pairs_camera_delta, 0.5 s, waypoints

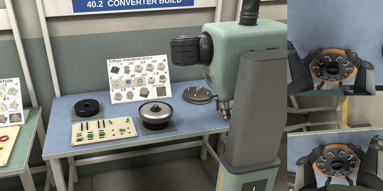R 643 76 1590, 2 88 47, 21 46 -86, 63, tips 0 -39 146, 23 96 135, 0 42 147, -23 103 128. L 477 96 1561, 2 88 48, -21 -46 86, 62, tips 0 37 145, 23 -104 128, 0 -43 147, -23 -102 130. Base. Camera 827, -2 -88 -47

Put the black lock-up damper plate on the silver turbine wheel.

R: position x=-15 y=+0 z=-3 rotation rx=-1.3 ry=-1.9 rz=+2.6 grip=-15 thumb thumb_x=+0 thumb_y=+10 thumb_z=+0 index index_x=+0 index_y=+5 index_z=-5 middle middle_x=+0 middle_y=-18 middle_z=-2 ring ring_x=+0 ring_y=+0 ring_z=+0 | L: position x=+16 y=-3 z=-1 rotation rx=-0.3 ry=+1.0 rz=-3.0 grip=-15 thumb thumb_x=+0 thumb_y=-8 thumb_z=+0 index index_x=+0 index_y=+0 index_z=+0 middle middle_x=+0 middle_y=+18 middle_z=-2 ring ring_x=+0 ring_y=-2 ring_z=-2 | base forward=+0 left=+0 turn_left=+0.0
